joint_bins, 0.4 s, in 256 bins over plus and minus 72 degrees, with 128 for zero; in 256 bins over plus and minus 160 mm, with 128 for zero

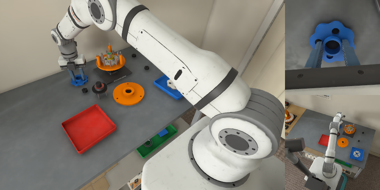R joints -13 63 61 0 57 41, 743 163 23, 0 0 -100, -46 -89 0, 36. Torso joints 481. Base. Camera 44 282 541, 55 -43 -72, -61 -80 0

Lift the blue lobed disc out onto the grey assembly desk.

128 127 128 128 128 128 113 128 128 128 128
